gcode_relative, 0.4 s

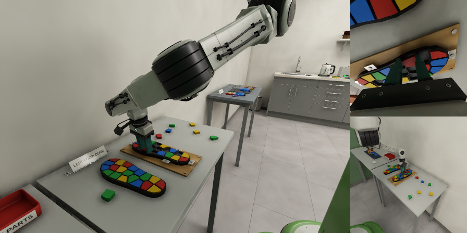R 713 82 38, -6 -20 -98, 95 -31 0, 33. Base. Camera 361 640 414, 35 -88 -33, -92 -38 3

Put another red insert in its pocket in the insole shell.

G91 G1 X0.0 Y0.2 Z-0.9 A0.0 B0.0 C0.0 S47.7
